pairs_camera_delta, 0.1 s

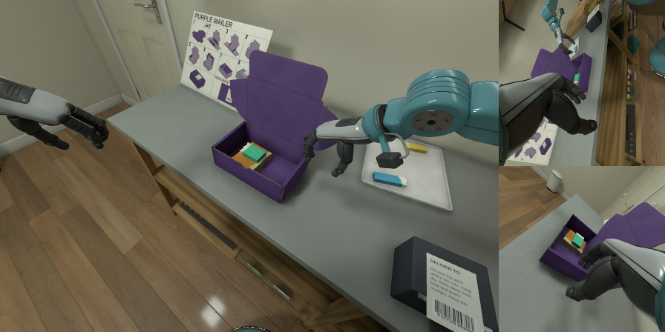R 169 -6 466, 0 66 75, -69 -55 48, 54, tips 15 13 125, 21 81 126, 4 83 125. L -329 -46 393, -3 47 88, -99 10 -9, 50, tips 15 -15 124, 21 -79 126, 4 -80 125. Base. Head 0 49. Camera 1275, 0 -66 -75

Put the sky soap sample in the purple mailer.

R: position x=+44 y=+10 z=-7 rotation rx=-0.4 ry=+4.8 rz=+4.9 grip=-1 thumb thumb_x=+0 thumb_y=+0 thumb_z=-1 index index_x=+0 index_y=-1 index_z=+0 middle middle_x=+0 middle_y=+0 middle_z=+0 | L: position x=+0 y=+0 z=+0 rotation rx=+0.0 ry=-0.1 rz=+0.1 grip=-1 thumb thumb_x=+0 thumb_y=+0 thumb_z=+0 index index_x=+0 index_y=+1 index_z=+0 middle middle_x=+0 middle_y=+0 middle_z=+0 | base forward=+0 left=+0 turn_left=+0.0
